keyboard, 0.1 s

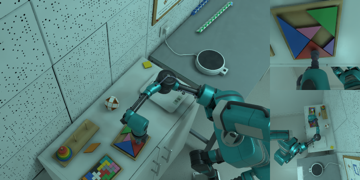R 35 1301 576, 0 100 0, 43 0 90, 40. Camera 1326, 1 83 56, 100 -1 0

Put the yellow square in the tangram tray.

> d2 r5 w22 e1
